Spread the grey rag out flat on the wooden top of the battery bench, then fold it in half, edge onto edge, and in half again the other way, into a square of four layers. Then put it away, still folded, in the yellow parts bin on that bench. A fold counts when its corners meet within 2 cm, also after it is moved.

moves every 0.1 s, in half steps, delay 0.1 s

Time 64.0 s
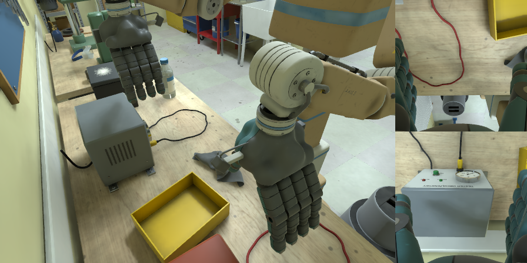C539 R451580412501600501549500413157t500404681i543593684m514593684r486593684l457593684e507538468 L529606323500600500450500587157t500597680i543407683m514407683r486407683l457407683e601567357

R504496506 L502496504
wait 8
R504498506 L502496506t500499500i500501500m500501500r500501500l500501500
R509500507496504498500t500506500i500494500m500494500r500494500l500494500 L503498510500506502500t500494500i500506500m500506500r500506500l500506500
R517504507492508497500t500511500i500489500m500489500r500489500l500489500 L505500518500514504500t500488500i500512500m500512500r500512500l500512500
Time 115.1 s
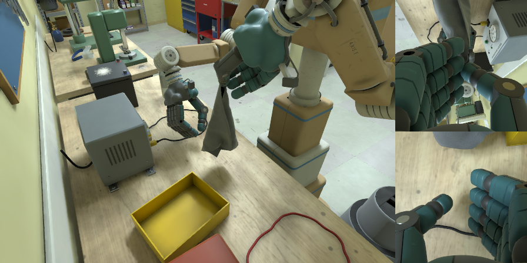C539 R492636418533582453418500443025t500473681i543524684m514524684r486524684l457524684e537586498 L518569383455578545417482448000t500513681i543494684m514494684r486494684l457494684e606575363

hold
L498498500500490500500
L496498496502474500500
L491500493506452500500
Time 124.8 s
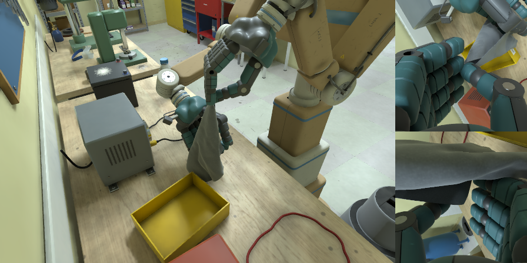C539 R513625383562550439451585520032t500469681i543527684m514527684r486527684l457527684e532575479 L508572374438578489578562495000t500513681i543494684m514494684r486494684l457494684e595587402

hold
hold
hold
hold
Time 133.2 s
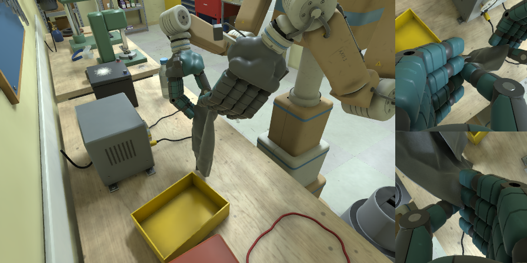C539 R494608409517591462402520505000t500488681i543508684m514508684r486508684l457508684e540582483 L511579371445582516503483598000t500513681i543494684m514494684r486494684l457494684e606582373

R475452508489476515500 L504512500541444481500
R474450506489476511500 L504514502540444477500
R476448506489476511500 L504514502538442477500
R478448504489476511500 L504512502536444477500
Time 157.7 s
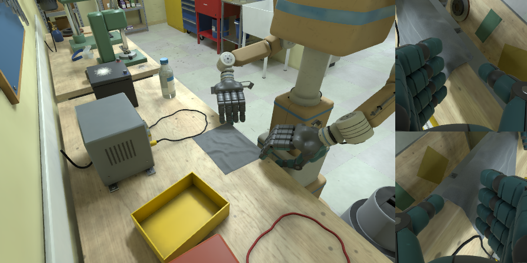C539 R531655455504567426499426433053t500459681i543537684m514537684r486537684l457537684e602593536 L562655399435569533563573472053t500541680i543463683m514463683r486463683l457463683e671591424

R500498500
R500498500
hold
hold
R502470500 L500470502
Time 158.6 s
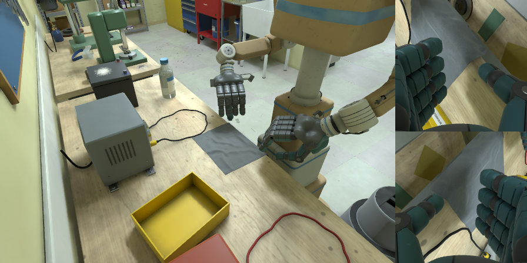C539 R530643454504567426499426433053t500459681i543537684m514537684r486537684l457537684e602593536 L561643399435569532563573472053t500541680i543463683m514463683r486463683l457463683e672591424

R434482425 L402476502
R426500419 L394496498
R435510433 L405506493
R457518457 L437514493
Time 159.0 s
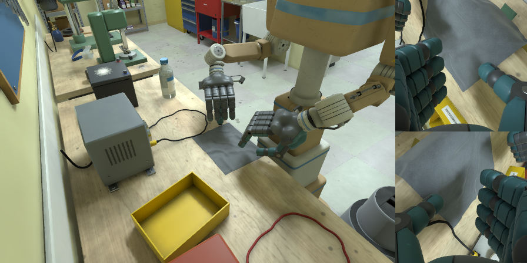C539 R516640439504567426499426433053t500459681i543537684m514537684r486537684l457537684e589597525 L541640398435569533563572472053t500541680i543463683m514463683r486463683l457463683e655596423

R478520480 L469518494
R496516494 L494518496
R502510502 L502512500
R502506502
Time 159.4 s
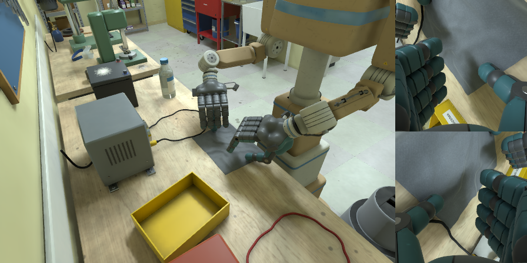C539 R511644434504567426499426433053t500459681i543537684m514537684r486537684l457537684e581598521 L534644397435569533563573472053t500541680i543463683m514463683r486463683l457463683e647597420

L500502500
hold
Rt500498500
hold
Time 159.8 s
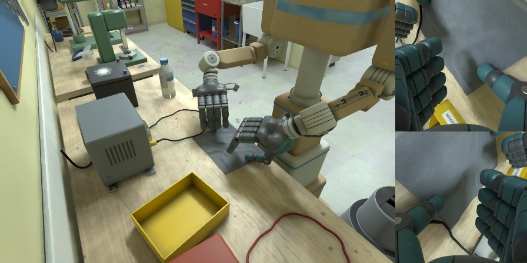C539 R511645434504567426499426433050t500461680i543537684m514537684r486537684l457537684e581598521 L534644397435569533563573472051t500539680i543463683m514463683r486463683l457463683e646597420

Rt500497500 L502498502
hold
Rt500496501 Lt500502501
R498500498 L498500498
R494500494t500496501 L496500494
R487502491t500496501 L489500489t500503501
R483502485 L483500485
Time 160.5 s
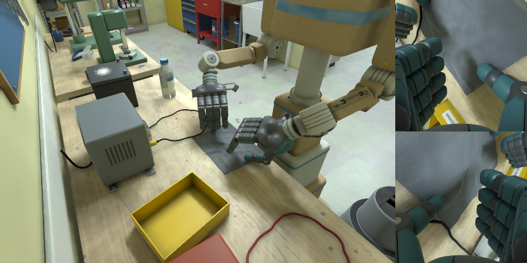C539 R510645433504567426499426433051t500461680i543537684m514537684r486537684l457537684e580598520 L533644396435569533563573472050t500539680i543463683m514463683r486463683l457463683e646597419

R483502485t500495501 L481500483
R485502487 L485500485
L491500491t500504500
hold
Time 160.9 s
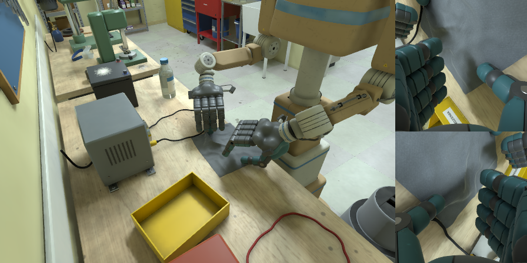C539 R507645430504567426499426433051t500461680i543537684m514537684r486537684l457537684e576598519 L529644393435569533563573472050t500539680i543463683m514463683r486463683l457463683e643598415

R502502502t500494501 Lt500505500
hold
Lt500505501
hold
Rt500493501
R502502496 L504502496
R501502490 L503502488t500505501
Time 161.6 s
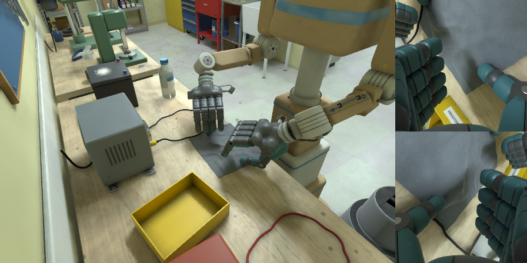C539 R506645430504567426499426433051t500461680i543537684m514537684r486537684l457537684e576598518 L529644393435569533562573472051t500540680i543463683m514463683r486463683l457463683e643598414

R497502486 L499502484
R491502487 L491502485
R489504489 L489502489
R489504493 L489502493
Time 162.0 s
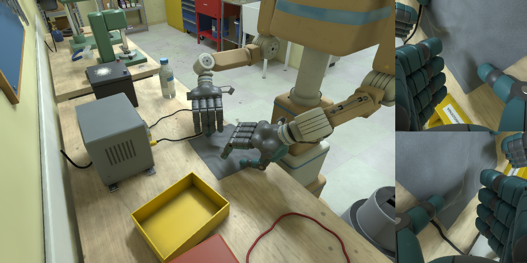C539 R505645427504567426499426433052t500460680i543537684m514537684r486537684l457537684e574598516 L528644390435569533563573472051t500540680i543463683m514463683r486463683l457463683e642598411

hold
hold
R509504507 L508502505
R515504511 L515502509t500506501
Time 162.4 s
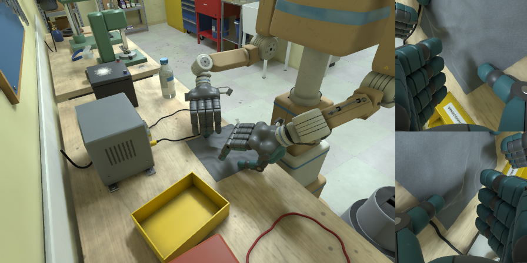C539 R504645426504567426499426433052t500460680i543537684m514537684r486537684l457537684e572598516 L526644389435569533563573472051t500540680i543463683m514463683r486463683l457463683e640598410

R517504513 L519502511
R517504511 L519502511
R513504509t500493501 L513502509
R508504505
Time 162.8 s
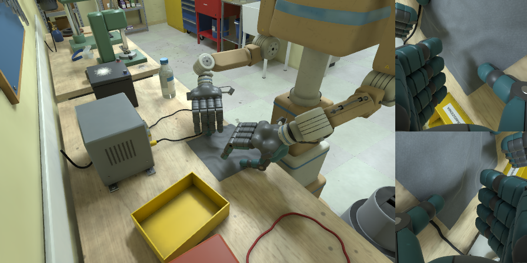C539 R506645427504567426500426433052t500460680i543537684m514537684r486537684l457537684e575598516 L529644390435569532562573471052t500540680i543463683m514463683r486463683l457463683e643598412

hold
L504502502
hold
R508504505 L506502504
R513504507 L508502505
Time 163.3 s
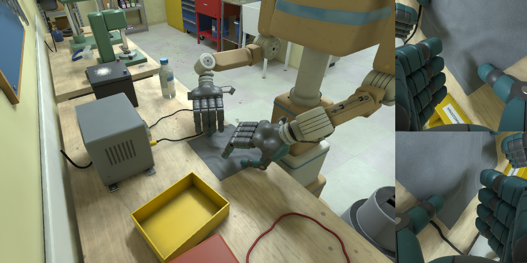C539 R506645428504567426500426433052t500460680i543537684m514537684r486537684l457537684e576598517 L529644391435569532562573471052t500540680i543463683m514463683r486463683l457463683e643598412

R513500507 L508498505
R508492505 L506492504
R504480504t500494500 L504480502
R504470504 L504468502
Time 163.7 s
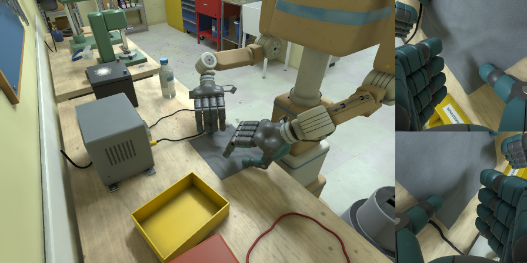C539 R508644429504567426499426433056t500456681i543537684m514537684r486537684l457537684e578598517 L530643391435569533563572472055t500543681i543463683m514463683r486463683l457463683e644598413

R515474519t500502500 L523472506t500498500
R533486538t500505500 L549486510t500496499
R553496560 L575494516
R566498575 L592496519
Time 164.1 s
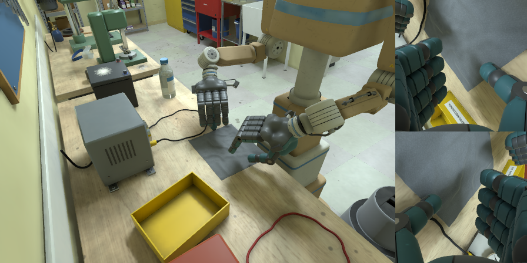C539 R512640434504567426499426433056t500456681i543537684m514537684r486537684l457537684e582598519 L537639392435569533563573472055t500543681i543463683m514463683r486463683l457463683e649597414

R570500581 L600498518
R568500579 L598500519
R551514560 L575516514
R533532538 L545534511
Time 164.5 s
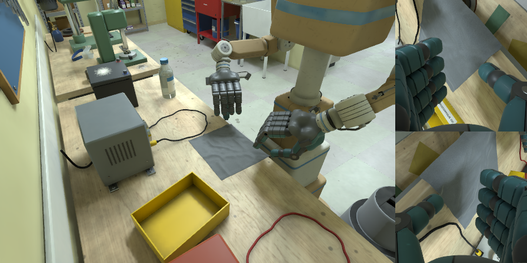C539 R527640450503567426499426433053t500458681i543537684m514537684r486537684l457537684e597595531 L557639396435569532563573472053t500541680i543463683m514463683r486463683l457463683e668593419

R515548519 L518550505
R505556508 L508554501
R502552504 L504550502
R504542504 L504540504
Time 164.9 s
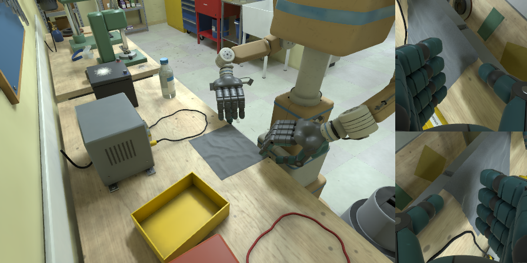C539 R530649454504567426499426433053t500459681i543537684m514537684r486537684l457537684e601594535 L561648397435569533562573472053t500541680i543463683m514463683r486463683l457463683e672591422

R504524504 L504522504
L504506502
hold
hold
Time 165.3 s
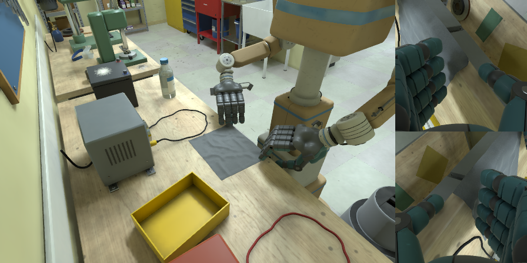C539 R530655454504567426499426433053t500459681i543537684m514537684r486537684l457537684e601594535 L562654397435569533562573472053t500541680i543463683m514463683r486463683l457463683e671592422

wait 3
L500498502
hold
hold
R501502488 L491500509
R504506476 L481502515
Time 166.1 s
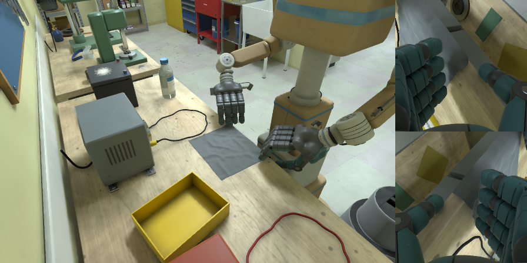C539 R530655454504567426499426433053t500459681i543537684m514537684r486537684l457537684e601594535 L562655397435569533563573472053t500541680i543463683m514463683r486463683l457463683e671592422

R508504467 L477502520
R512500467 L480500522
R514498473t500501499 L484498521
R512496477 L487496519
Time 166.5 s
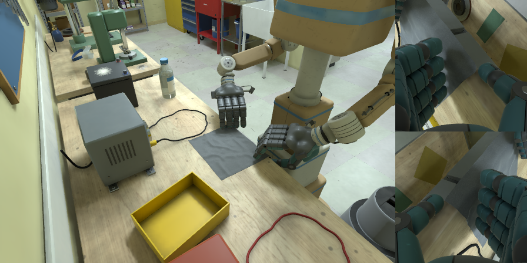C539 R531657448504567426499426433053t500458681i543537684m514537684r486537684l457537684e602594528 L557655401435569533563573472053t500541680i543463683m514463683r486463683l457463683e666593427

R507492485 L495494512
R502488496t500502499 L498490504
R502484502 L502486502
R504482504 L504484502
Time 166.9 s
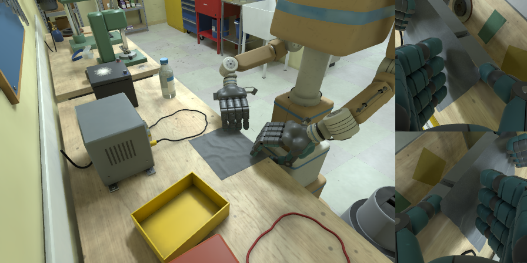C539 R533656445504567426499426433054t500458680i543537684m514537684r486537684l457537684e604594524 L555655403435569532563573472053t500541680i543463683m514463683r486463683l457463683e663593430

R506482504t500502500 L506484504
R506482504t500502500 L506482504
R504480504t500501500 L504482504
R502482502t500500501 L500482502
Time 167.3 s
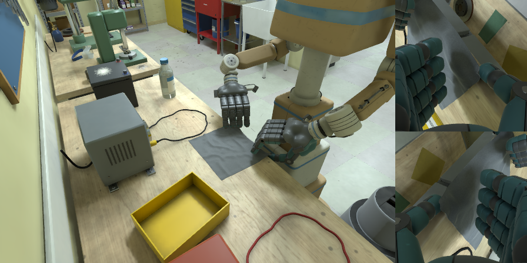C539 R534653445504567426499426433052t500460680i543537684m514537684r486537684l457537684e606593524 L556652403435569532563573472053t500541680i543463683m514463683r486463683l457463683e665593431

R498484500 L498482500
R494484498 L496484500
R496484498 L498486500
R500486498 L498486500
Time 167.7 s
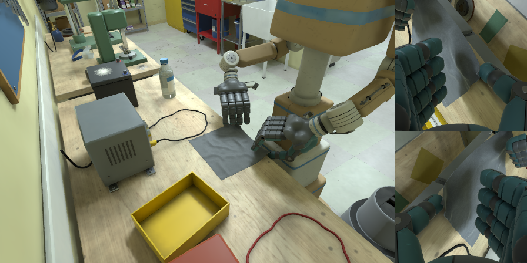C539 R533649445504567426499426433052t500460681i543537684m514537684r486537684l457537684e606593523 L556649403435569532563573472053t500541680i543463683m514463683r486463683l457463683e664593431

R500488500
Rt500501499
hold
R500498500
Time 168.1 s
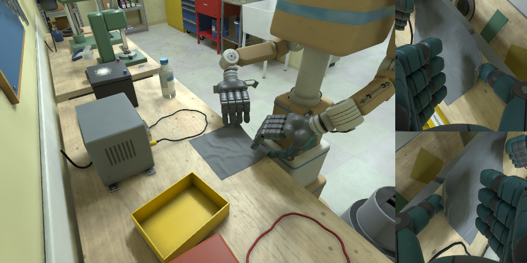C539 R533648445504567426499426433053t500459680i543537684m514537684r486537684l457537684e606593523 L555647403435569533563573472053t500541680i543463683m514463683r486463683l457463683e664593431

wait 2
R500498502t500503500i500497500m500497500r500497500l500497500 L504498502t500497500i500503500m500503500r500503500l500503500
R502500504t500505500i500495500m500495500r500495500l500495500 L506500502t500495500i500505500m500505500r500505500l500505500
R502502506i500495500m500495500r500495500l500495500 L506502502
R502502506t500505500i500495500m500495500r500495500l500495500 L506502502t500495500i500505500m500505500r500505500l500505500
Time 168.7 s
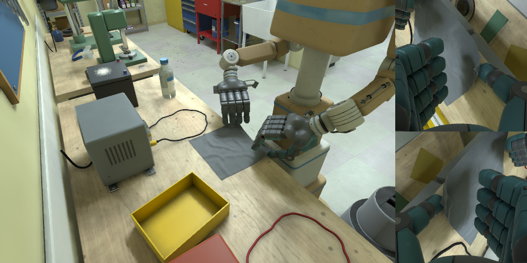C539 R533648445504567426499426433048t500461680i543534684m514534684r486534684l457534684e606593523 L556647403435569533563573472048t500539680i543466683m514466683r486466683l457466683e665593430

R502500506t500505500i500495500m500495500r500495500l500495500 L506500502t500495500i500505500m500505500r500505500l500505500
R502500506t500505500i500495500m500495500r500495500l500495500 L506500500t500495500i500505500m500505500r500505500l500505500
R500502506t500505500i500495500m500495500r500495500l500495500 L506500500t500495500i500505500m500505500r500505500l500505500
R500502506t500504500i500495500m500495500r500495500l500495500 L504502500t500495500i500505500m500505500r500505500l500505500
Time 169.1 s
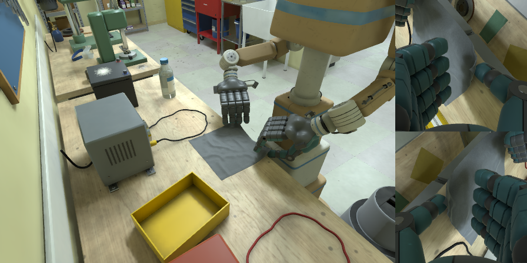C539 R533649446504567426499426433037t500466680i543529683m514529683r486529683l457529683e606593524 L557648403435569533563573472037t500534680i543471683m514471683r486471683l457471683e666592430

R502502506t500504500i500495500m500495500r500495500l500495500 L504500500t500495500i500505500m500505500r500505500l500505500
R502502506t500504500i500495500m500495500r500495500l500495500 L504500500t500495500i500505500m500505500r500505500l500505500
Rt500504500i500495500m500495500r500495500l500495500 L506500502t500495500i500505500m500505500r500505500l500505500
R500500506t500504500i500495500m500495500r500495500l500495500 L506500502t500495500i500505500m500505500r500505500l500505500
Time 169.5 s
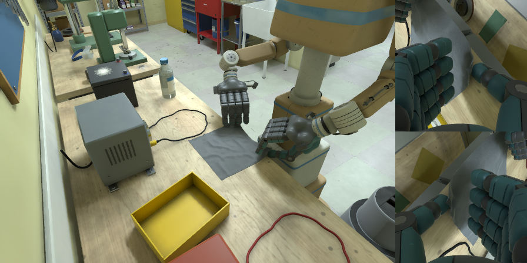C539 R533650447504567426499426433028t500470680i543523683m514523683r486523683l457523683e606593525 L558649402435569533563573472027t500529680i543477683m514477683r486477683l457477683e666592430

R500500506t500504500i500495500m500495500r500495500l500495500 L504500500t500495500i500505500m500505500r500505500l500505500
R502502506t500504500i500495500m500495500r500495500l500495500 L504502500t500495500i500505500m500505500r500505500l500505500
R502502506t500504500i500495500m500495500r500495500l500495500 L504502500t500496500i500505500m500505500r500505500l500505500
R502502506t500504500i500495500m500495500r500495500l500495500 L506500500t500496500i500505500m500505500r500505500l500505500
